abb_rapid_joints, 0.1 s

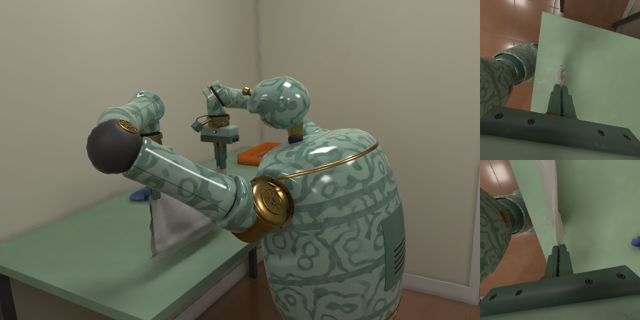R joints 131 28 -83 109 163 -126 39, 418 -89 220, 0 -1 -100, 100 0 0, 2. L joints 158 49 -115 117 164 -112 8, 411 218 221, -1 -1 -100, 100 0 -1, 2. Torso joints 204. Base. Camera -308 953 548, 52 -82 -24, -85 -52 -5
T_ROB_R: MoveAbsJ [131.3,28.3,-82.7,109.1,163.1,-125.7,39.4], vmax, fine, tool0;
T_ROB_R: g_MoveTo 1.9;
T_ROB_L: MoveAbsJ [158.2,49.1,-114.6,117.4,164.5,-111.5,7.8], vmax, fine, tool0;
T_ROB_L: g_MoveTo 1.9;
Set_torso [203.7];
Set_base [0.0,0.0,0.0];

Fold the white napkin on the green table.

T_ROB_R: g_MoveTo 0.0;
T_ROB_L: g_MoveTo 0.0;
Set_base [0.0,0.2,0.0];
